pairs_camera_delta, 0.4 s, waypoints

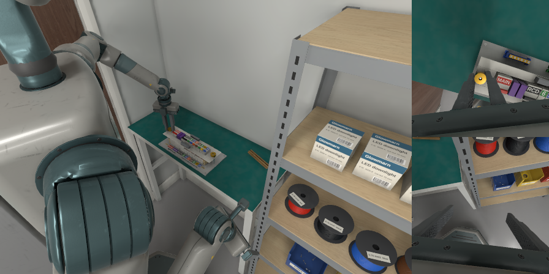R 117 322 766, 39 43 81, 51 63 -58, 128. L -200 -47 1307, 5 76 65, 96 14 -23, 26. Base. Camera 883, -5 -75 -66

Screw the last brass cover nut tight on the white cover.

R: position x=+1 y=+0 z=+0 rotation rx=+0.1 ry=+0.0 rz=+0.0 | L: position x=+0 y=+0 z=+0 rotation rx=+0.0 ry=-0.8 rz=-0.6 grip=+10 | base forward=+0 left=+0 turn_left=+0.0
